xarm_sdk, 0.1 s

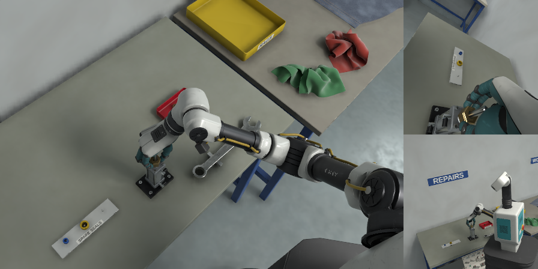R 491 -347 150, -1 0 -100, 84 54 -1, 20, tips 16 30 124, 24 65 125, 6 65 125, -10 40 60, -21 40 54. Base. Camera 408 134 1157, -3 -50 -86, -99 -13 11
arm.set_servo_cartesian([490.6, -346.7, 149.6, -179.5, -0.2, 122.7])
arm.set_gripper_position(177)
arm.move_thumb(16.0, 30.1, 123.6)
arm.move_index(23.7, 65.0, 125.2)
arm.move_middle(6.0, 65.3, 124.6)
arm.move_ring(-9.7, 40.0, 60.2)
arm.move_little(-21.0, 40.0, 54.2)
base.move(0.0, 0.0, 0.0)

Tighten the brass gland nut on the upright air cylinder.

arm.set_servo_cartesian([490.7, -346.1, 150.2, -180.0, 0.1, 100.2])
arm.set_gripper_position(41)
arm.move_thumb(18.1, 59.3, 111.7)
arm.move_index(21.8, 50.7, 120.1)
arm.move_middle(5.3, 51.7, 118.6)
arm.move_ring(-9.8, 40.5, 57.6)
arm.move_little(-21.0, 40.5, 52.2)
